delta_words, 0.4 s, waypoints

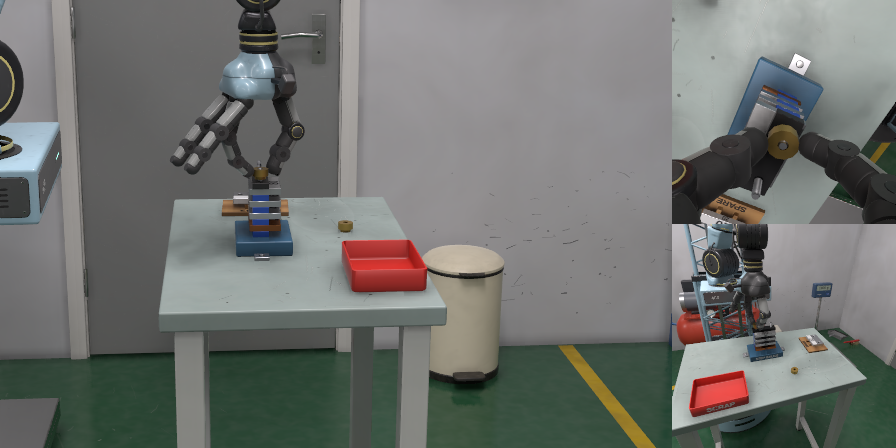R -115 388 1728, 0 100 0, -88 0 -47, 23, tips 0 -25 176, 30 125 157, 0 21 178, -30 124 157. Camera 533, 0 27 96, 100 -1 0

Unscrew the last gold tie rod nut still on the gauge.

R left 1 ccw 22 close 19t500511496i500492507m500484494r500492507
